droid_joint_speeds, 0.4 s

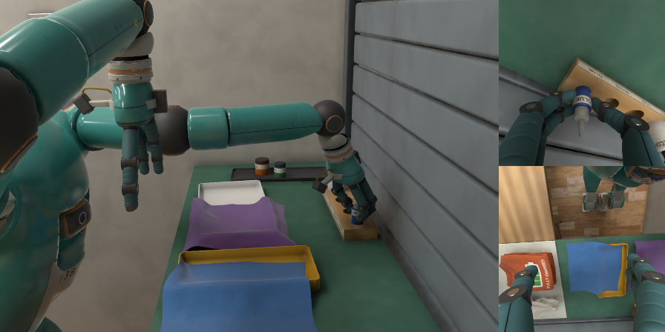R joints 152 83 -74 126 134 -101 -8, 327 -176 243, 0 0 -100, 0 100 0, 126, tips 0 -75 146, 12 74 147, -12 74 147. L joints 139 -16 115 59 -103 -69 -72, 717 112 56, 33 19 -93, -51 86 0, 18, tips 0 20 145, 12 -16 146, -12 -14 146. Torso joints 333. Base. Camera 484 -841 477, 0 95 -31, 100 -1 -3

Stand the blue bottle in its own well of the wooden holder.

[0.00, 0.00, 0.00, 0.00, 0.00, 0.00, 0.00, 0.00, 0.000, 0.000, 0.000, 0.000, 0.000, 0.000, 0.000, 0.000, 0.000, -0.01, 0.00, 0.00, 0.00, 0.00, 0.01, 0.00, 0.80, 0.000, 0.023, 0.004, 0.000, -0.022, 0.004, 0.000, -0.020, 0.003, 0.000, 0.000, 0.000, 0.000]
